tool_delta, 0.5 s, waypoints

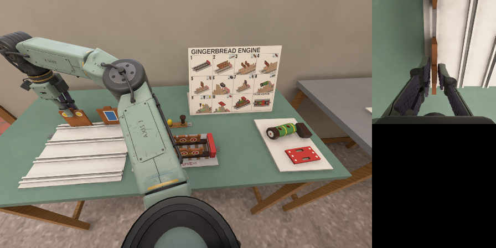R -475 404 435, 0 100 -1, 8 0 -100, 14. Base. Head -5 48. Camera 501, 0 74 67, 100 0 0

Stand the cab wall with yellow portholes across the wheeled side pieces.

R500500494500500500495 B500500500
